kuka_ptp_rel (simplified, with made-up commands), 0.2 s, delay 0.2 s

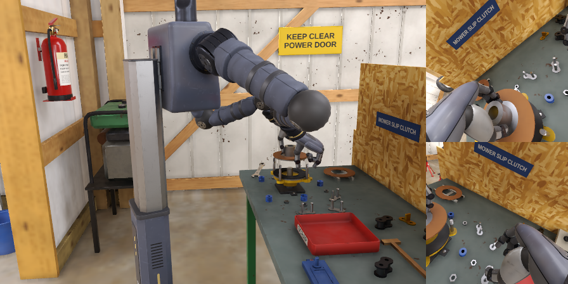R joints 32 64 -73 134 11 -70 102, 395 -202 167, 4 26 -97, 95 -31 -4, 26, tips 15 18 125, 15 75 125, 6 43 74, -10 40 66, -21 40 59. L joints 26 16 -55 111 8 -83 41, 458 -9 165, 0 -1 -100, -94 33 0, 37, tips 14 -20 124, 25 -72 126, 6 -74 125, -10 -43 56, -22 -42 51. Torso joints 927. Base. Camera -352 -1200 553, 36 90 -24, 92 -38 -3

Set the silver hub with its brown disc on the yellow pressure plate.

R: PTP_REL {A1 0.08, A2 -0.17, A3 0.01, A4 -0.07, A5 0.08, A6 -0.15, A7 -0.08}
L: PTP_REL {A1 0.49, A2 1.78, A3 1.63, A4 -0.59, A5 2.18, A6 1.58, A7 -1.37}
L: GRIP(22.3)
